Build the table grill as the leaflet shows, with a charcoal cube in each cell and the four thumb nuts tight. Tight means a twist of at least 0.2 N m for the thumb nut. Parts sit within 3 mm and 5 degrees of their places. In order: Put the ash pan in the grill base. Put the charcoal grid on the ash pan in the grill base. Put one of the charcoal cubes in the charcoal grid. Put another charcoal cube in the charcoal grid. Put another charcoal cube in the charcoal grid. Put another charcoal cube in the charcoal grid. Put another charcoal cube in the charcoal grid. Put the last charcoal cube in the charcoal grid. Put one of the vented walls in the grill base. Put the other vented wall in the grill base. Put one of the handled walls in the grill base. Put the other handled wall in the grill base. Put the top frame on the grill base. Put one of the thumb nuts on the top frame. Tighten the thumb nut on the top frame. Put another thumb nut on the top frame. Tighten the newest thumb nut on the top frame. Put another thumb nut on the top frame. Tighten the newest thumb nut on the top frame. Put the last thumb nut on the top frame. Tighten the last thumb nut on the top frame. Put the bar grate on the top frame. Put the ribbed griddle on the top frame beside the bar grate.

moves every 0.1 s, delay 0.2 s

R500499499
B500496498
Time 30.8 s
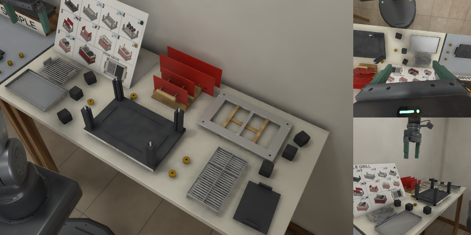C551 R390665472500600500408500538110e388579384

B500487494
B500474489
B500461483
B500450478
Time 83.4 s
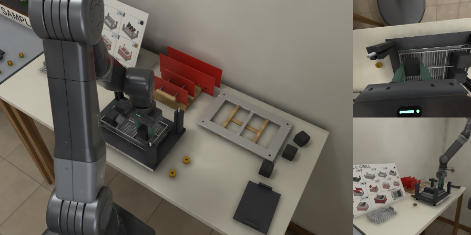C551 R479727414500600501416500555037e457587377

R499503499
hold
hold
hold
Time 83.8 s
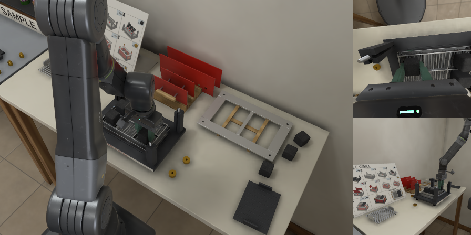C551 R479730414500600501416500555037e457588379

R500500500500500500519
hold
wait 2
R500500499
hold
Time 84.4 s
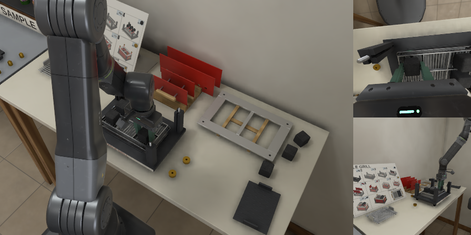C551 R479730414500600500416500555053e457588379

R500497499
R500488499
R501477499
R506466498
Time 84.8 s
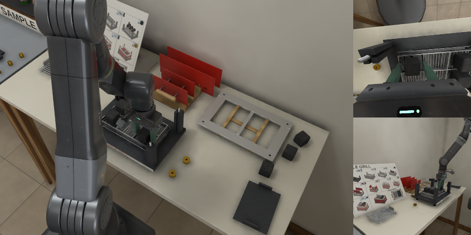C551 R479728414500600500416500555056e457587377

R514463496500499500500
R530478492
R545497489500499500500
R552508488500499500500
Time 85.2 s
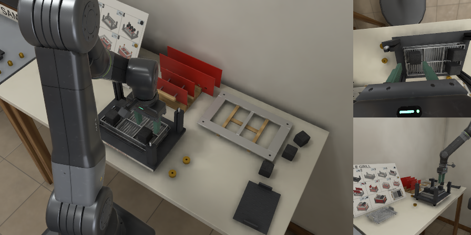C551 R483715413500600501416500554056e456582366

R552510488500499500500
R552510488500498499500
R552510488
R552511487499499499500
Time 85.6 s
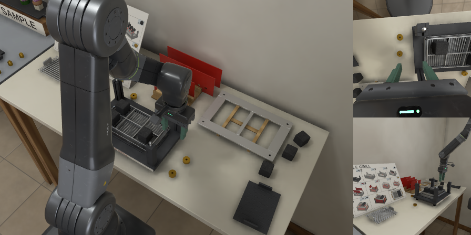C551 R508718407499600501415499552056e470585368

R552511487499498500500
R552511488
R551510488500499499500
R551510487500499499500
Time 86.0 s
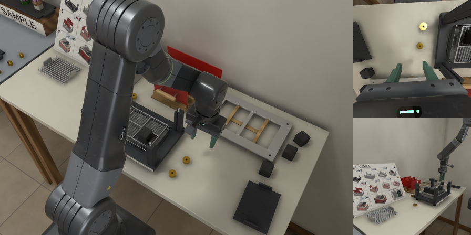C551 R531723402499600500414499550056e485591372

R551510487500498499500
R551510488
R550509488500499499500
R546509489500499499500
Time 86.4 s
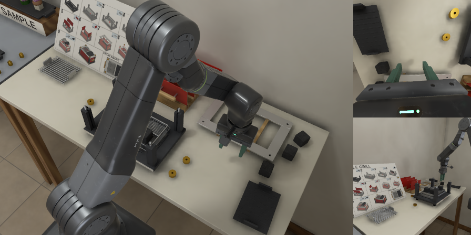C551 R551727398499600500413499548056e496596372

R541508490500499499500
R534506492500499499500
R527505493
R518503495
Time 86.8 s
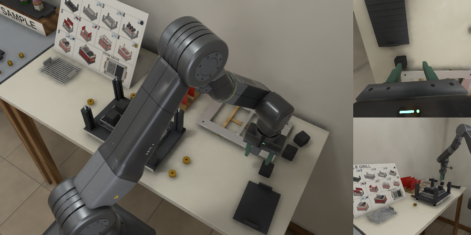C551 R572731393500600500412499547056e511606372

R511501497500499500500
R505500499
hold
R499499500
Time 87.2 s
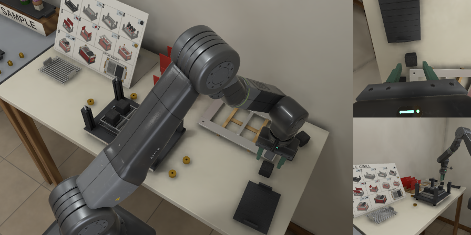C551 R578733391499600500411499546056e516609371

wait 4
R497499500
hold
hold
R499499500
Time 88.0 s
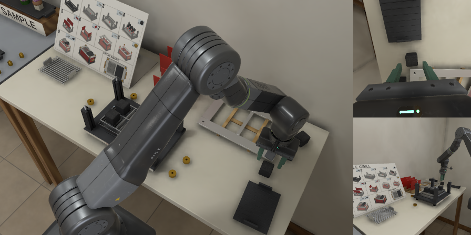C551 R578733392500600500411499546056e515609371

hold
R499500500
R499505499
R499511499
R499516498
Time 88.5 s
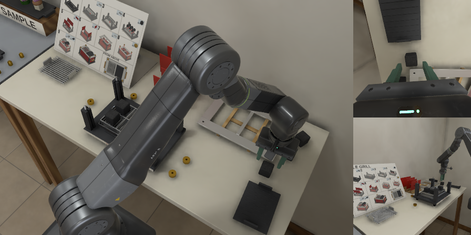C551 R578734392500600500411499546056e516609372

R500518499
R499516499
R499513500
R499509500500500499500
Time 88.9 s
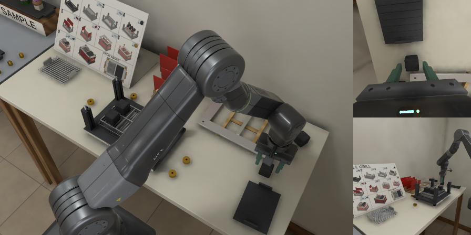C551 R578741391499600500411499546056e519613373

R499506500
hold
hold
hold
